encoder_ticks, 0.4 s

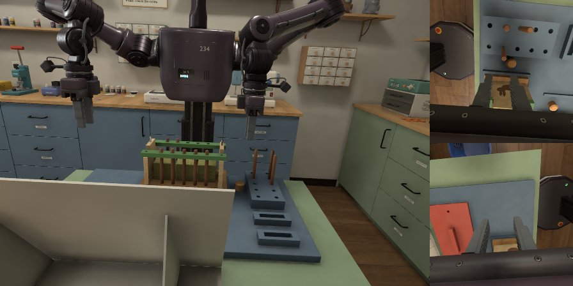R joints 134 51 -129 109 -79 23 51, 459 -276 214, 0 0 -100, -100 0 0, 36. L joints 134 42 -130 120 -67 24 71, 421 190 188, -1 -1 -100, 100 0 -1, 26. Torso joints 724. Base. Camera 1146 89 409, -94 0 -33, -2 100 5
3568,2630,584,3285,1149,2313,2626,36,3572,2525,573,3411,1282,2318,2860,26,724,0,0,2048

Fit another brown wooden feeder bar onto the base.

3568,2630,584,3286,1149,2312,2627,36,3534,2570,560,3404,1270,2266,2810,26,724,0,0,2048
